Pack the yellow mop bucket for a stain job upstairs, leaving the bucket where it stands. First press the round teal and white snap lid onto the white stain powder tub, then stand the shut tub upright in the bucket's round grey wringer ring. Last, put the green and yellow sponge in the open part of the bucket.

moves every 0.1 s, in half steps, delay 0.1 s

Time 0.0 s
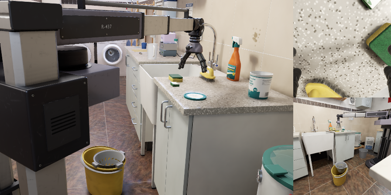C517 R568567628500600500417500556126t518426647i518574647m482574647r482426647e554505607

hold
R499500490500504500500
R497500473500510500500
R496500449500518500500
R493500423500528500500
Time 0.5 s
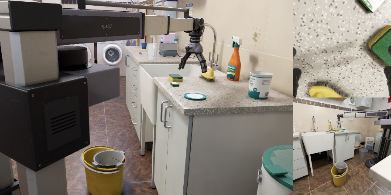C517 R568567623500600500421500562126t518426647i518574647m482574647r482426647e554505602

R490500406500536500500
R491500400500538500500
R491500400500536500500
R491500402500536500500
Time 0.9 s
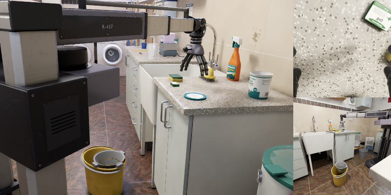C517 R566567603500600500440500580126t518426647i518574647m482574647r482426647e551505582

R491500402500536500500
R491500400498538500500
R491500402498538502500
R491500402500536502500
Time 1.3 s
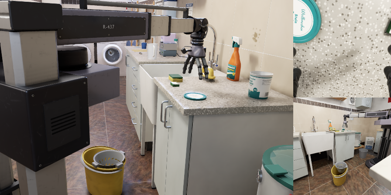C517 R564567582500600500463500593126t518426647i518574647m482574647r482426647e548505563

R491500402500536500500
R491500402498536500500
R493500421498530500500
R496500445500520500500
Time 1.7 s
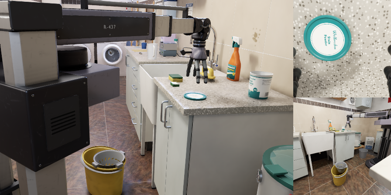C517 R562567563500600500487500599126t518426647i518574647m482574647r482426647e545505545

R497500472500510500500
hold
hold
hold
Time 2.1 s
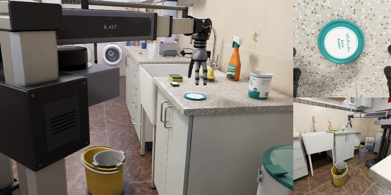C517 R562567559500600500492500600126t518426647i518574647m482574647r482426647e545505541

R500500500
R498500498t500504500i500497500m500497500r500503500
R496500496t500510503i500485504m500485504r500515504
R496500496t500501500i500499500m500499500r500501500
Rt500504501i500494502m500494502r500506502
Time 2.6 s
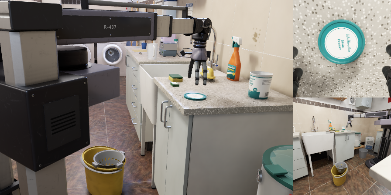C517 R562567559500600500492500600117t518433648i518566649m482566649r482434649e544505541

Rt500518503i500473503m500473503r500527503
Rt500500499i500500499m500500499r500500499
Rt500510501i500485501m500485501r500515501
R500510500t500489497i500517496m500517496r500483496e498510502
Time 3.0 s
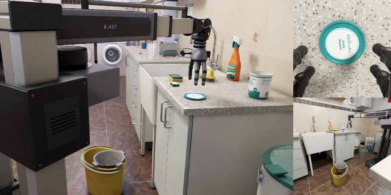C517 R561567559500600500492500600100t518439649i518556650m482556650r482444650e544505541

R500526502i500513496m500513496r500487496e498526502
R500544502e498540500
R500554500e498546500
R500560498e498546500
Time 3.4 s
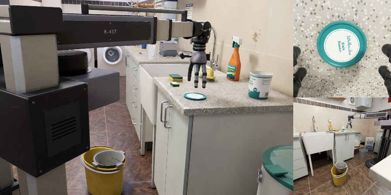C517 R561573559500600500492500600120t518431647i518567647m482567647r482433647e544513541

R500558500i500501500m500501500r500499500e498546500
R500552500e498546500
R500538500e498538500
hold
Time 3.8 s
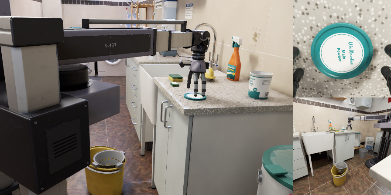C517 R561582559500600500492500600122t518431647i518569647m482569647r482431647e544520541

hold
hold
R500502500
R500508500e498508500
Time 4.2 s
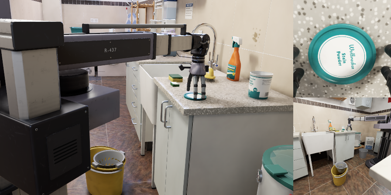C517 R561584559500600500492500600122t518431647i518569647m482569647r482431647e544523541

R500514500e498514500
R500514500e498514500
hold
hold
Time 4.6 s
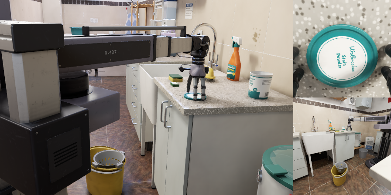C517 R561586559500600500492500600122t518431647i518569647m482569647r482431647e544525541

hold
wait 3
R500502500
hold
hold
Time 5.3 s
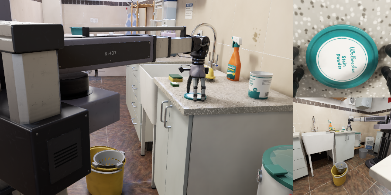C517 R561587559500600500492500600122t518431647i518569647m482569647r482431647e544525541

hold
Rt500503500i500497500m500497500r500503500
Rt500505500i500495500m500495500r500505500
Ri500495500m500495500r500505500
Rt500503500i500495500m500495500r500505500
Rt500502500i500495500m500495500r500505500
Rt500502500i500495500m500495500r500505500
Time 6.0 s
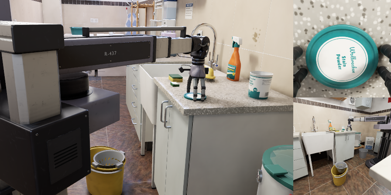C517 R561587559500600500492500600109t518436647i518562647m482562647r482438647e544525541

Rt500503500i500495500m500495500r500505500
Rt500503500i500495500m500500499r500500499
Rt500504500i500499500m500501500r500499500
Rt500501500i500496501m500495501r500506501
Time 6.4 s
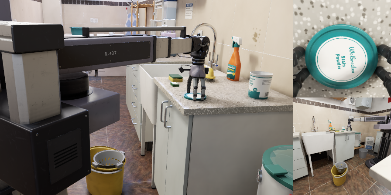C517 R561587559500600500492500600102t518439647i518558646m482560646r482440646e544525541

Rt500506501i500489501m500488502r500513502
Rt500510501i500481501m500481501r500518501
Rt500511501r500518501
Rm500484501
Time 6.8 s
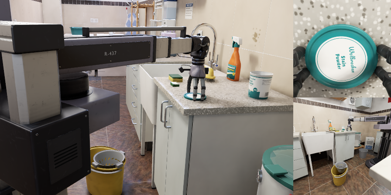C517 R561587559500600500492500600099t519440647i518556647m482557647r482441646e544525541

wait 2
R500496500
R500488500e498488500
R500474500e498474500
R500460500e498462500
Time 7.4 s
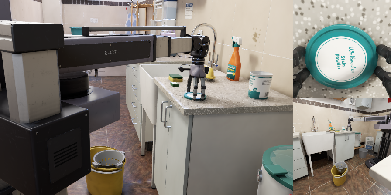C517 R561586559500600500492500600099t519441647i518556647m482557647r482441646e544524541

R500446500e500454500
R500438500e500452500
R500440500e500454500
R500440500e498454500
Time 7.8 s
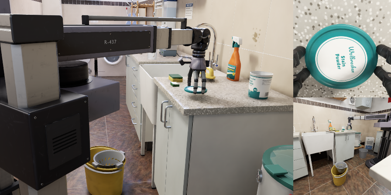C517 R561577559500600500492500600099t519441647i518556647m482557647r482441646e544515541

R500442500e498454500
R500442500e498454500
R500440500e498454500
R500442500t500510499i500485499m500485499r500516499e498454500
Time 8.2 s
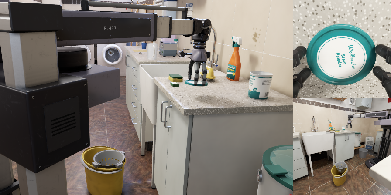C517 R561565559500600500492500600080t519448648i518544647m482546648r482454647e544503541

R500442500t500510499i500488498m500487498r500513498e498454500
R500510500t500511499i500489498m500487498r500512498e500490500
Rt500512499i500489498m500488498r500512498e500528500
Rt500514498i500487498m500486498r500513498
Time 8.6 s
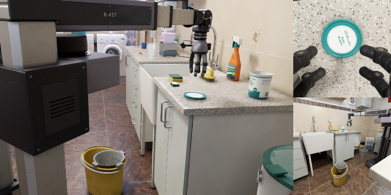C517 R561560559500600500492500600053t519461647i518530646m482531646r482469645e544500541

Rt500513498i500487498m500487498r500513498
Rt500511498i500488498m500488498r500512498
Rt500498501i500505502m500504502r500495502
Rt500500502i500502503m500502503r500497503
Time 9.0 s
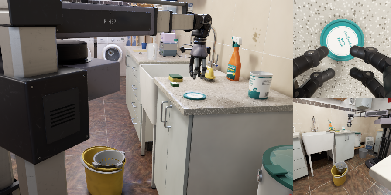C517 R561563559500600500492500600025t519476645i518517644m482517644r482483643e544501541

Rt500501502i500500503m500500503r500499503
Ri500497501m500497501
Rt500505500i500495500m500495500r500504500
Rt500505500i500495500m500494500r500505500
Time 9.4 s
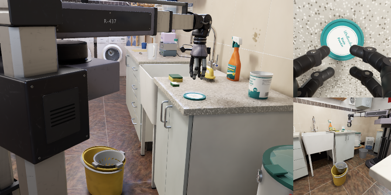C517 R561563559500600500492500600026t519476647i518518647m482518647r482481647e544501541

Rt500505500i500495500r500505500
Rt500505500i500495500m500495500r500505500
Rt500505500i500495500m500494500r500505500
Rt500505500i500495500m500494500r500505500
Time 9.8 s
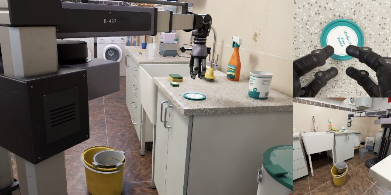C517 R561563559500600500492500600014t519483647i518513647m482512647r482486647e544501541

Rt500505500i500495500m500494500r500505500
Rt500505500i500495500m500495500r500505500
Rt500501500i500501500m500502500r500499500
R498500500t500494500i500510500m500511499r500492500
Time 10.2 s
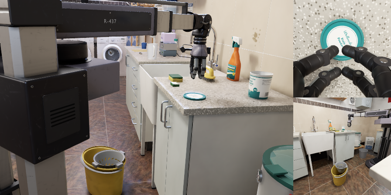C517 R561563559500600500492500600001t519490647i518506647m482506647r482492647e544501541

R496500500t500488500i500516500m500516499r500486499
R494500499t500484500i500519500m500519500r500483500
Rt500483500i500519500m500519500r500481500
Rt500483500i500519500m500519500r500481500
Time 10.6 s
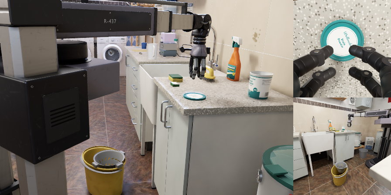C517 R561563559500600500492500600032t519475647i518524647m482523647r482476647e543501541

Rt500483500i500519500m500519500r500481500
Rt500483500i500518500m500519500r500482500
Rt500483500i500518500m500518500r500482500
Rt500483500i500518500m500518500r500482500
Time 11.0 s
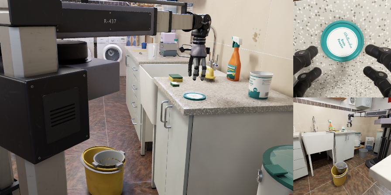C517 R561563559500600500492500600077t519453647i518546647m482547647r482453647e543501541

Rt500482499i500518499m500518499r500482499
Rt500487499i500514499m500514499r500486499
Rt500492499
Rt500497500m500503500
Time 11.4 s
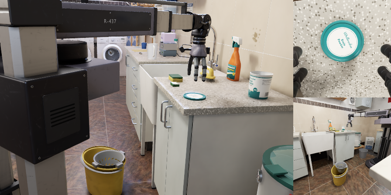C517 R561563559500600500492500600116t519433646i518566647m482566647r482434647e543501541

Rr500499500
hold
Rt500501500
hold
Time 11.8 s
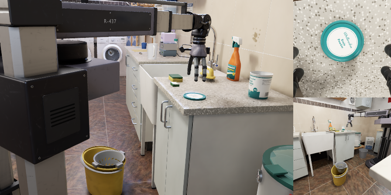C517 R561563559500600500492500600121t519431646i518569647m482569647r482431646e543501541

hold
R500504500
R500514500e500514500
R500532500e500530500
R500546500e500542500
R500558500e500548500
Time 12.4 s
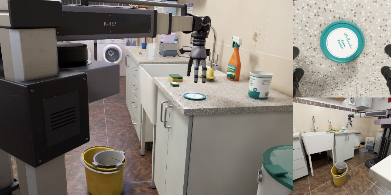C517 R561566559500600500492500600121t519431646i518569647m482569647r482431646e543504541

R500562500e500548500
R500558500e500546500
R500558500e500546500
R500556500e500546500
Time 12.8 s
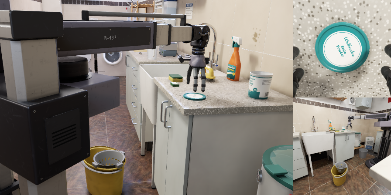C517 R561577559500600500492500600121t519431646i518569647m482569647r482431646e543517541

R500544500e500544500
R500526500e500526500
hold
hold
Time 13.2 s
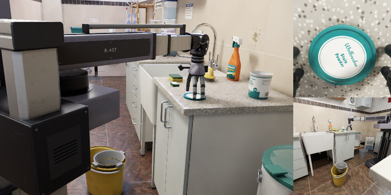C517 R561584559500600500492500600121t519431646i518569647m482569647r482431646e543523541

hold
hold
hold
R500506500
R500514500e500514500
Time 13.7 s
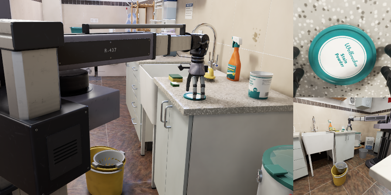C517 R561584559500600500492500600121t519431646i518569647m482569647r482431646e543523541

R500518500e500518500
hold
hold
hold
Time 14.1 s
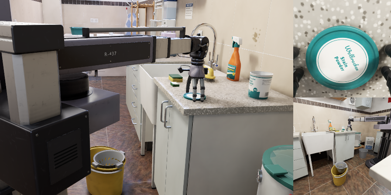C517 R561587559500600500492500600121t519431646i518569647m482569647r482431646e543525541

hold
Rt500503500i500497500m500497500r500503500
Rt500505500i500495500m500495500r500505500
Rt500505500i500495500m500495500r500505500
Ri500495500m500495500r500505500
Rt500502500i500495500m500495500r500505500
Rt500502500i500495500m500495500r500505500
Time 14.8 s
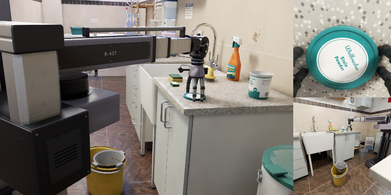C517 R561587559500600500492500600108t519437646i518562647m482562647r482438647e543525541

Rt500503500i500495500m500495500r500505500
Rt500503500i500495500m500499500r500501500
Rt500504500i500499500m500501500
Rt500501501i500497501m500496501r500505501
Rt500505501i500490501m500488501r500512501
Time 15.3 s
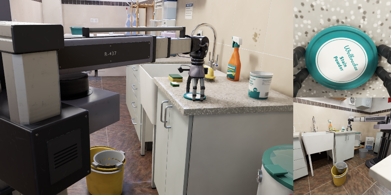C517 R561587559500600500492500600101t519440646i518558646m482560646r482440646e543525541

Rt500509501i500482501m500481501r500518501
Rt500510501i500481501m500481501r500519501
Rt500510501
hold
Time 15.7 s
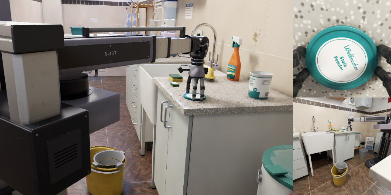C517 R560587559500600500492500600099t519441647i518557647m482558647r482441646e543525541

hold
R500498500
R502488500e500488500
R500474500e500474500
R500458500e500462500
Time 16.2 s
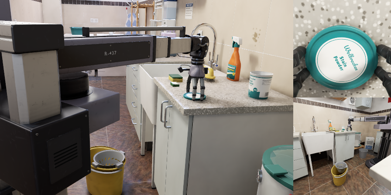C517 R561585559500600500492500600099t519441647i518557647m482557647r482441646e543523541

R500446500e500454500
R500438500e500452500
R500440500e500454500
R500440500e500454500
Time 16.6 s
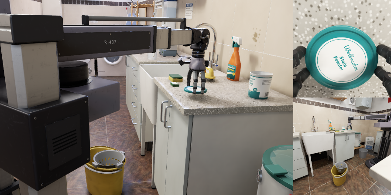C517 R561576558500600500492500600099t519441647i518557647m482557647r482441646e543513541

R500442500e500454500
R500442500e500454500
R500442500e500454500
R500440500e500454500
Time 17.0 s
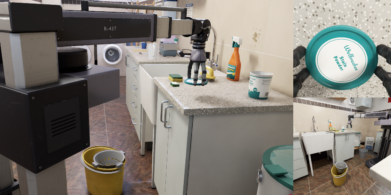C517 R561566558500600500492500600099t519441647i518557647m482557647r482441646e543503541

R500440500e500454500
R500444500e500454500
R500452500e500454500
R500466500e500466500
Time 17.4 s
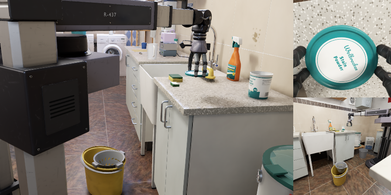C517 R561557558500600500492500600099t519441647i518557647m482557647r482441646e543495541

R500486500
hold
hold
R520500502
